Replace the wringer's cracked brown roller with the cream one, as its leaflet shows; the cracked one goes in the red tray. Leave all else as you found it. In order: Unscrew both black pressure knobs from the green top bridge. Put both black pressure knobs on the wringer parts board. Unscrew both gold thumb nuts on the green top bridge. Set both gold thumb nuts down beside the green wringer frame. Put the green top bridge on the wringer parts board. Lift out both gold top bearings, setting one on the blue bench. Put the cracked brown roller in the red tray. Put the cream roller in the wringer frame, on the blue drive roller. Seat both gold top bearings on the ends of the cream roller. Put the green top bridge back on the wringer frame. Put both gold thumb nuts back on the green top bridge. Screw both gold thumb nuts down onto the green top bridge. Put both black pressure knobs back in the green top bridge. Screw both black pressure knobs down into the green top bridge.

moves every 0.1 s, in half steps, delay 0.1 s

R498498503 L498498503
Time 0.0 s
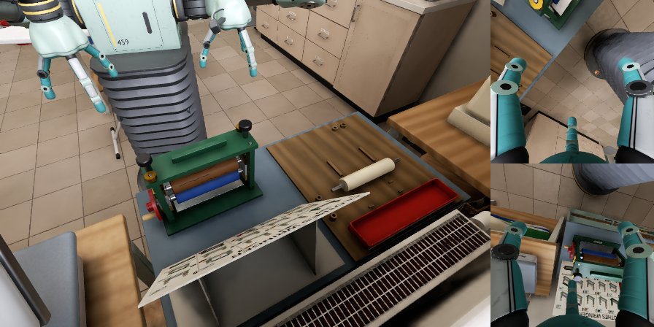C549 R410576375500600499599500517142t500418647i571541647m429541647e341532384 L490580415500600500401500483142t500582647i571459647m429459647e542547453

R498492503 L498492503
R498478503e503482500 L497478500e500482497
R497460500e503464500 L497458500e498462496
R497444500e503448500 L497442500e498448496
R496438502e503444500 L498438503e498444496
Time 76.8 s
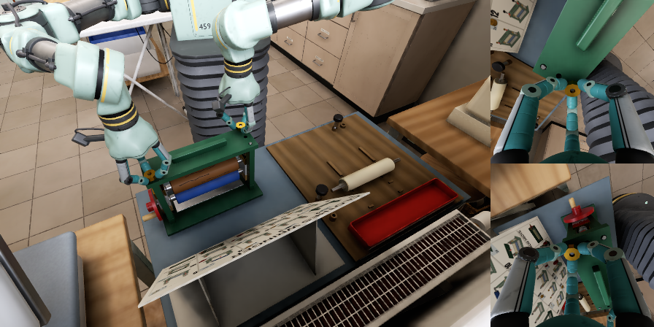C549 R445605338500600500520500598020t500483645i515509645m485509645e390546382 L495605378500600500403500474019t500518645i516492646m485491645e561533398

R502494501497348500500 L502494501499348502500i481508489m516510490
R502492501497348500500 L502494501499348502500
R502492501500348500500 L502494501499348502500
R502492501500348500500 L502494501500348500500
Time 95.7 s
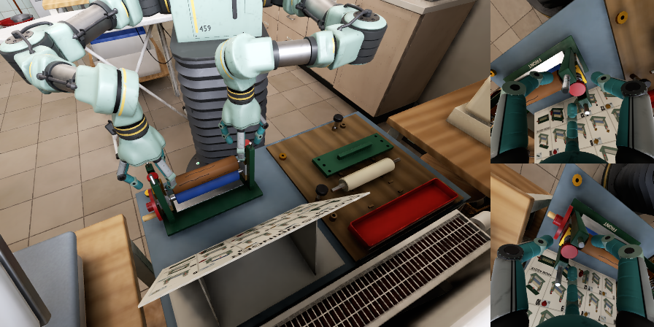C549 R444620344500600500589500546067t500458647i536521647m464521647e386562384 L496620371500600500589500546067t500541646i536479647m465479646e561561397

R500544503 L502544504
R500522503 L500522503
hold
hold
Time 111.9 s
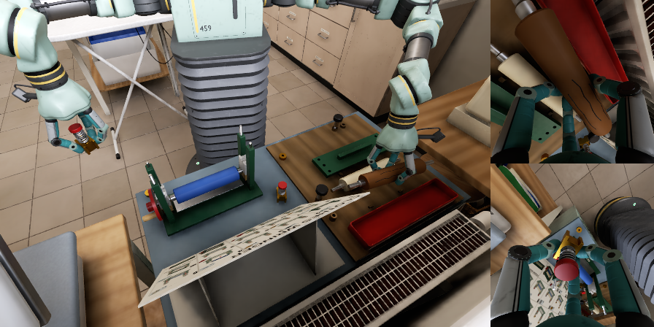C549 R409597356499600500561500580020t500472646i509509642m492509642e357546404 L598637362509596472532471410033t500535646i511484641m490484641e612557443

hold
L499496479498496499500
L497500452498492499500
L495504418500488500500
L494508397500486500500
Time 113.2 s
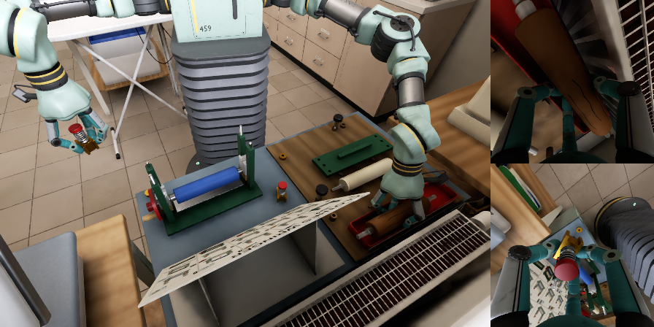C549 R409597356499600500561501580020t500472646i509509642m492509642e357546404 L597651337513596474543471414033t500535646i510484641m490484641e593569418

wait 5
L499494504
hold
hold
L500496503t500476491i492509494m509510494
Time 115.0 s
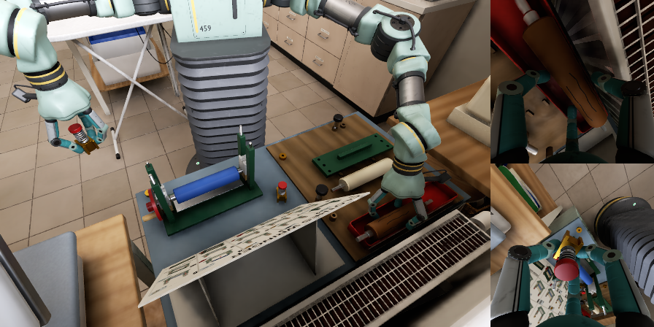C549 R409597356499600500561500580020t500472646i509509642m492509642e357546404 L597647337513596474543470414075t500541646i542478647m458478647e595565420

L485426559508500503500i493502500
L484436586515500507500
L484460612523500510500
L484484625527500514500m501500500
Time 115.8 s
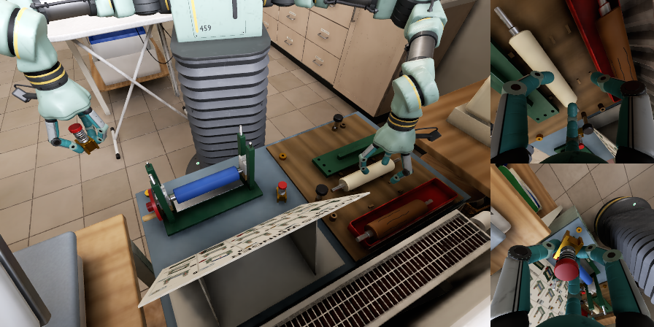C549 R409597356499600500561500580020t500472646i509509642m492509642e357546404 L592635369504600493544492411066t500541647i535480647m465480647e609554438

L495502549
L496500525508500503500
hold
hold
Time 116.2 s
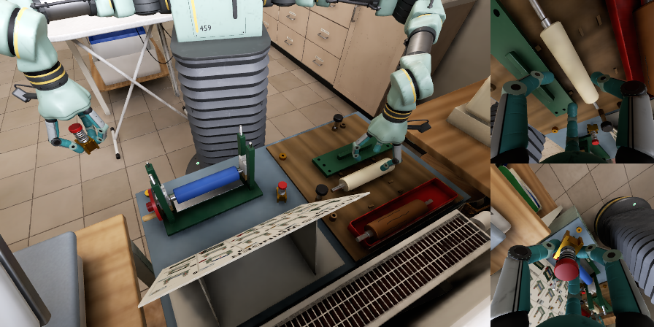C549 R409597356499600500561500580020t500472646i509509642m492509642e357546404 L591636377500600500545500410066t500541647i535480647m465480647e611554441

hold
L504494482494500498500t500502500i502498500m498499500
L505492461488500496500
L509490433482500494500i502499500
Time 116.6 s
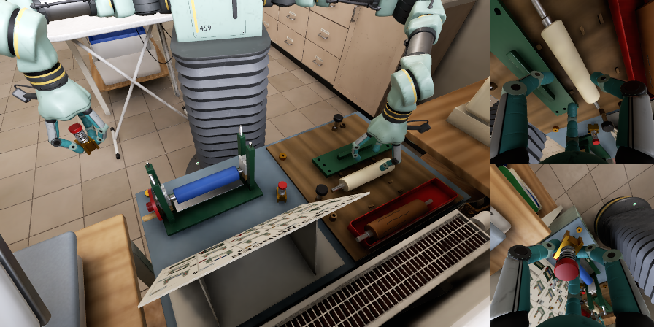C549 R409597356499600500561500580020t500472646i509509642m492509642e357546404 L591636375501600499545499410067t500542647i536479647m464479647e610554440

L511488415478500493500
L513486401473500492500
L514486397472502491500
L515490400473502492500
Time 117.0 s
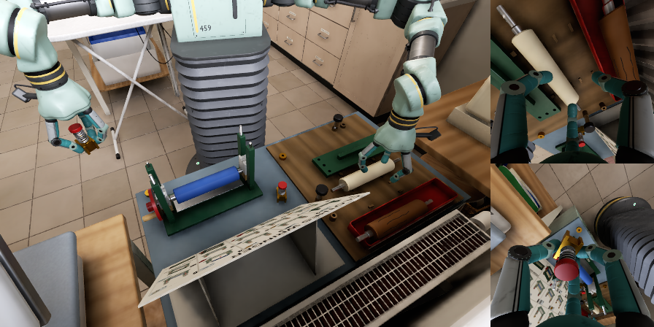C549 R409597356499600500561500580020t500472646i509509642m492509642e357546404 L593634360505599486544485411069t500543646i537479647m463479647e606555433

L512496406475502493500
L511510427481500495500
L507522452488500496500
L506520476
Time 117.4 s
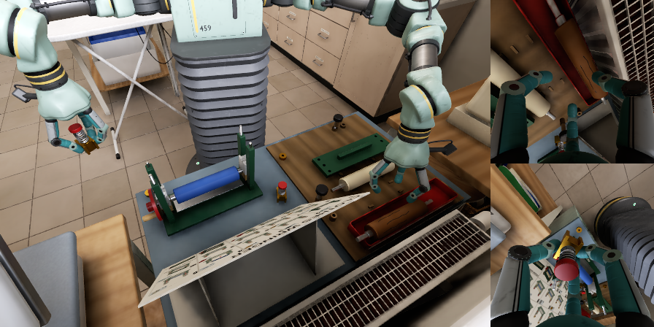C549 R409597356499600500561500580020t500472646i509509642m492509642e357546404 L595635345508596474543473414069t500543646i537479647m463479647e602559427

hold
L500500500
hold
hold
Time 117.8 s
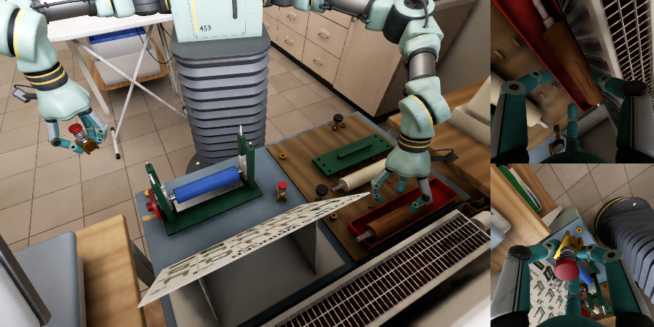C549 R409597356499600500561500580020t500472646i509509642m492509642e357546404 L596637342509596472542471414069t500543646i537479647m463479647e601560426

hold
L502512494
L503528487
L504544482
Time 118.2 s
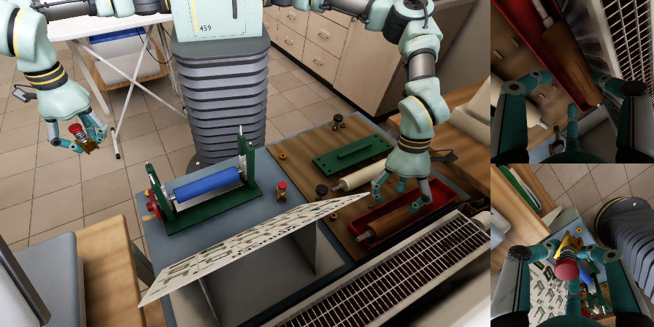C549 R409597356499600500561500580020t500472646i509509642m492509642e357546404 L596639341509596472542471414069t500543646i537479647m463479647e600561425

L505548484
L504548485
L504544488497500500500
L502538491
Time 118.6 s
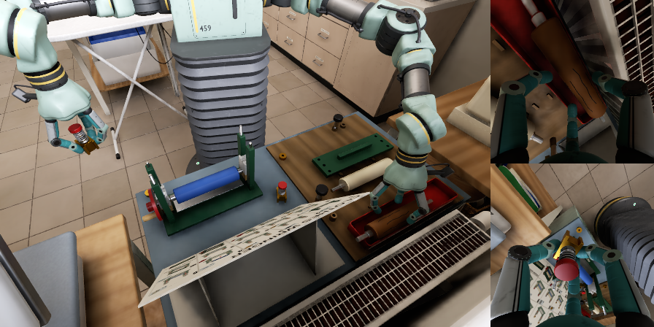C549 R409597356499600500561500580020t500472646i509509642m492509642e357546404 L597648338509596472542471414069t500543646i537479647m463479647e596567421

L504526495
L501514498
L500506500
hold
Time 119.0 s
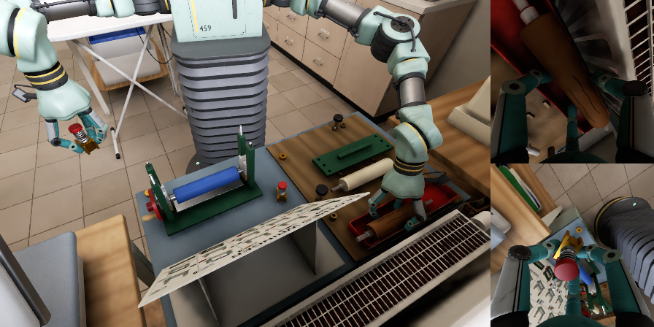C549 R409597356499600500561500580020t500472646i509509642m492509642e357546404 L597651337509595471542471414069t500543646i538480647m463479647e594569420

Li499497500
hold
Lm500499500
Lt500492500i492503500m508504500
Lt500488500i489505500m511506500
Lt500488500i489505500m511506500
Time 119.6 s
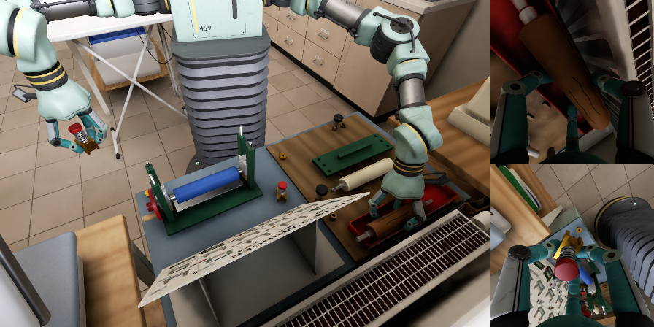C549 R409597356499600500561500580020t500472646i509509642m492509642e357546404 L597652337509595471542471414059t500538647i533481647m468482647e594570420

Lt500496498i495503498m504502498
L499498504t500487495i486510494m513509494
Lt500477491i477516488m523516488
Lt500475491i477517488m522516488
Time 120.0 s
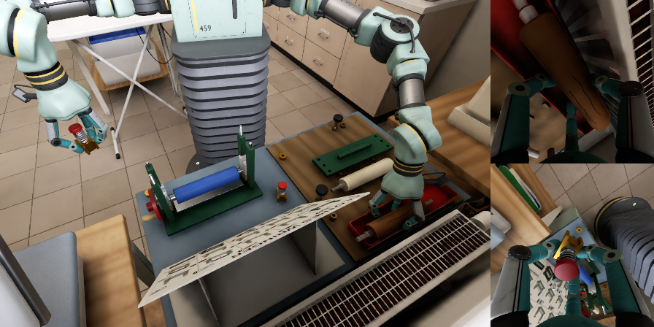C549 R409597356499600500561500580020t500472646i509509642m492509642e357546404 L597652337509595471542470414047t500537646i523483645m477483644e594570420

Lt500471489i481518489m519517489
L504490505t500472490i486518492m514517492
L509482507501500498500i487519492m512518493
L520478513i488520492
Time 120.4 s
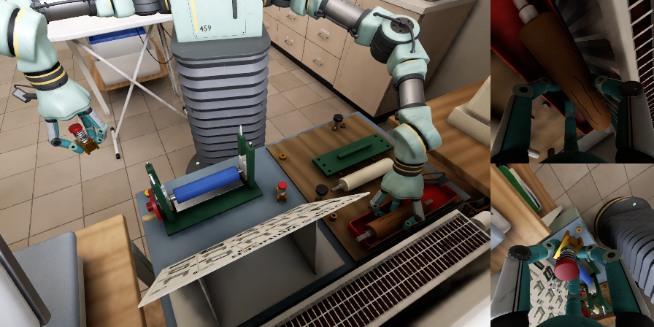C549 R409597356499600500561500580020t500472646i509509642m492509642e357546404 L598652337509595472542471414042t500537646i520484644m481484644e595569421

L531478519501498496500m511519492
L540484526502498494500
L545486527502498494500i489521491m510520492
L539492525
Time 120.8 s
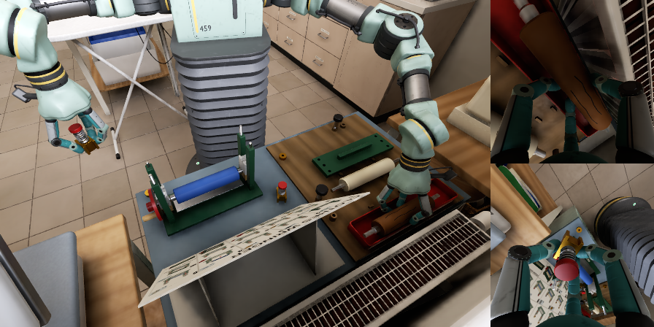C549 R409597356499600500561500580020t500472646i509509642m492509642e357546404 L604650341512596473542471414042t500538647i520484644m481485644e597568423

L526502518501500496500i490521491m509520492
L513508510
Li491521492m508520493
L500498503
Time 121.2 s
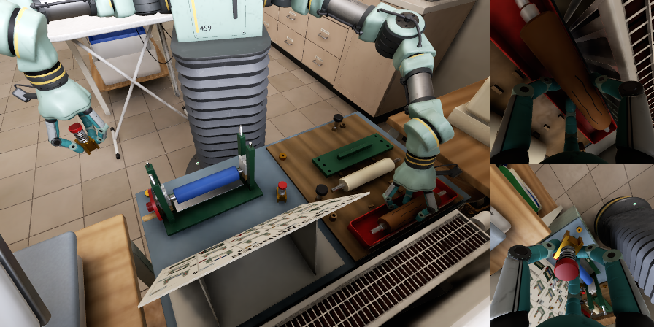C549 R409597356499600500561500580020t500472646i509509642m492509642e357546404 L608652343513596474542471414042t500538647i520485644m481485644e598568424

Lt500470489i493521492m507520493
hold
Li494521493m505521493
L498496503t500477493i493514495m506513495
L499496502t500492498i498505499m502505499
Lt500501500i501500500m499500500
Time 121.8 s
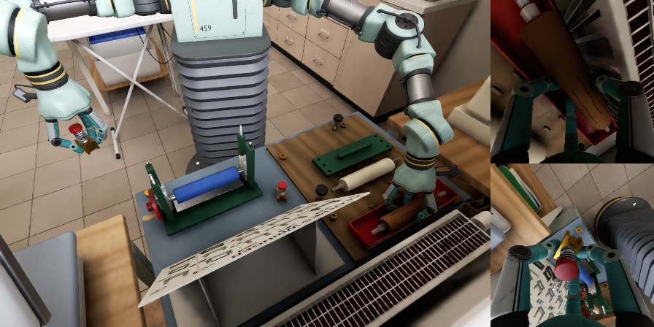C549 R409597356499600500561500580020t500472646i509509642m492509642e357546404 L608652343513596474542471414043t500539647i520485644m481485644e598569424

Lt500502500i502499500m498499500
L499492502t500503500i503499500m497499500
Lt500504500i504499500m496499500
L500490500t500503500i512496501m487495501
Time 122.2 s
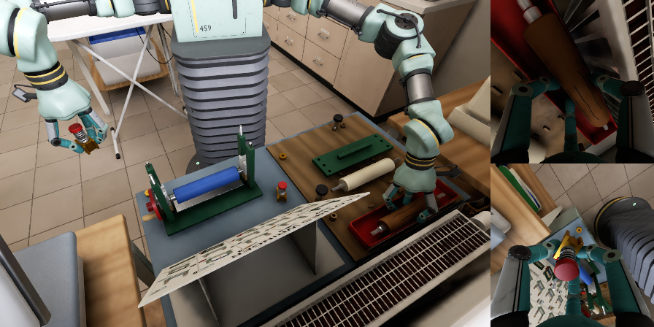C549 R409597356499600500561500580020t500472646i509509642m492509642e357546404 L608651342513596474542470414048t500542647i522483645m479483644e598569424

L498476506t500499500i515496502m484495502e501482496
L495456514t500497500i515496502m483496502
L491436521i506499501m494499501
L487426530502500501500i499500500m500501500
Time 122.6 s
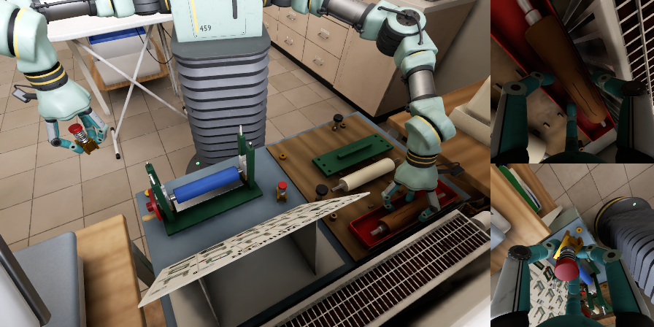C549 R409597356499600500561500580020t500472646i509509642m492509642e357545404 L608647343513595473542470414069t500541647i537479647m462479647e600564426

L476426550506498505500i497501500m503501500
L465434574514498508500
L455458597521498512500
L449482608527498514500
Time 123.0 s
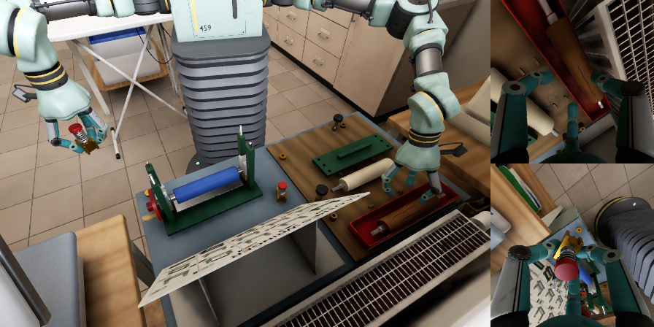C549 R409597356499600500561500580020t500472646i509509642m492509642e357545404 L603635352511597477543475413066t500541647i535480647m464480647e606556433

L446500612529498515500
L449508608529498515500
L457506591524500511500
L466504570518500509500
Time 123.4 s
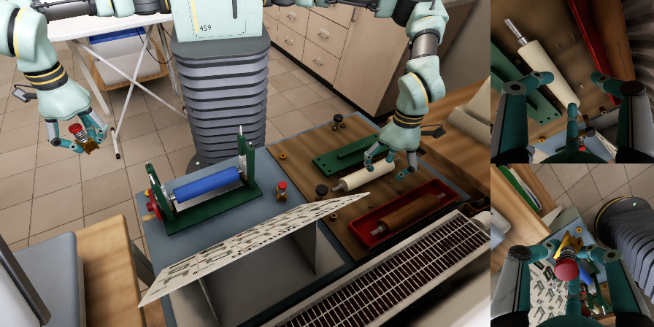C549 R409597356499600500561500580020t500472646i509509642m492509642e357545404 L595635370503600493545492411065t500541647i535480647m465480647e610554440

L480502542511500506500
hold
hold
L499498504502500501500
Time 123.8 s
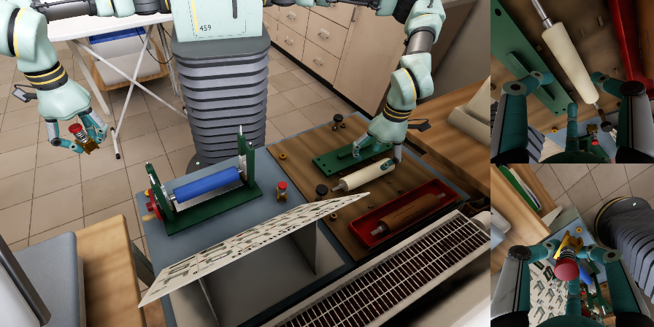C549 R409597356499600500561500580020t500472646i509509642m492509642e357545404 L591636377500600499546499411065t500541647i535480647m465480647e611554442

hold
hold
L499514502t500508500i507496500m493496500
L500532500
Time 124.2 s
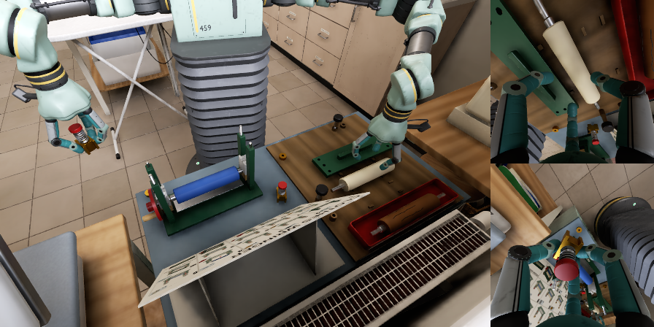C549 R409597356499600500561500580020t500472646i509509642m492509642e357545404 L591636378500600500546500411066t500541647i535480647m465480647e611554442

L500554500
L500566503501502498500
L500564503
L500556503500500500500
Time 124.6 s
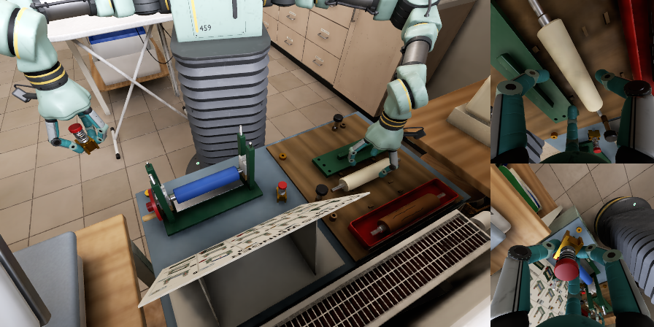C549 R409597356499600500561500580020t500472646i509509642m492509642e357545404 L591646377500600500545500411081t500548647i542476647m458476647e610559439

L500540503
L499528502
L499514502
hold
